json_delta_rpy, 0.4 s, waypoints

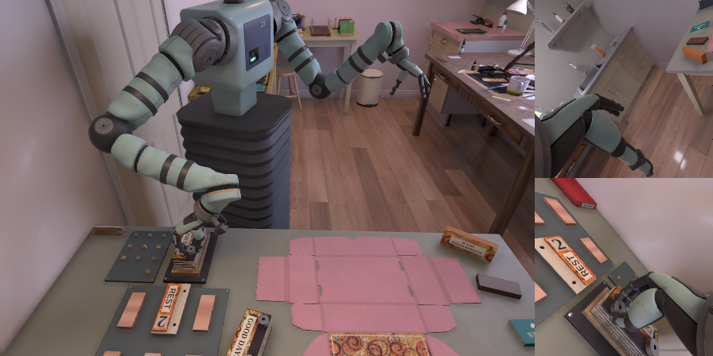R 100 -515 899, 0 0 -100, -92 -40 0, 16, tips 13 25 104, 20 54 105, 5 53 105. L 525 184 1116, 0 0 -100, -100 0 0, 81, tips 13 10 103, 18 -89 104, 3 -90 105. Base. Camera 527 -976 1519, -34 75 -57, 92 40 -3

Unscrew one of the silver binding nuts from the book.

{"right": {"position": {"x": -0.2, "y": -0.4, "z": -0.6}, "rotation": {"roll": 0.1, "pitch": 0.1, "yaw": 4.0}, "grip": 0.23, "thumb": {"thumb_x": -0.1, "thumb_y": -1.3, "thumb_z": 0.2}, "index": {"index_x": 0.3, "index_y": 1.6, "index_z": 0.2}, "middle": {"middle_x": 0.0, "middle_y": 1.1, "middle_z": 0.1}}, "left": {"position": {"x": -0.1, "y": -0.5, "z": 0.0}, "rotation": {"roll": 0.0, "pitch": -0.1, "yaw": 0.0}}}
